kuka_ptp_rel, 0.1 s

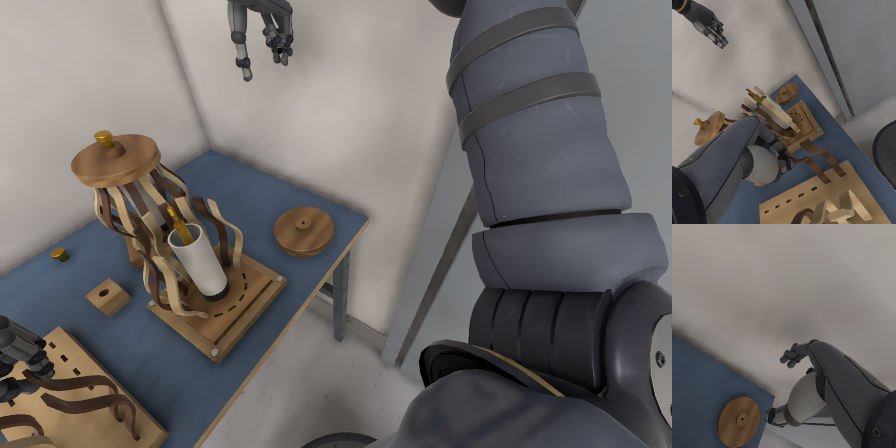R joints 129 26 -120 69 -91 102 -81, 625 -292 383, 0 0 -100, 34 -94 0, 72, tips 15 3 125, 24 90 126, 7 90 125, -10 40 66, -21 39 59. L joints 112 71 -105 132 106 -48 -11, 393 156 215, 3 -8 -100, -37 93 -8, 0, tips 15 -41 124, 16 -54 125, 7 -44 67, -9 -40 60, -21 -40 54. Torso joints 659. Base. Camera 113 -49 570, 53 -42 -73, -62 -79 0

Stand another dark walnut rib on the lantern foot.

L: PTP_REL {A1 0.88, A2 -0.15, A3 1.12, A4 -0.36, A5 1.42, A6 -1.29, A7 0.16}
L: GRIP(0.5)
L: SET_thumb({thumb_x -1.0, thumb_y 4.0, thumb_z 3.0})
L: SET_index({index_x -1.0, index_y -4.0, index_z 4.0})
L: SET_ring({ring_x -0.9, ring_y -0.9, ring_z -1.6})
L: SET_little({little_x -0.3, little_y -0.8, little_z -1.1})
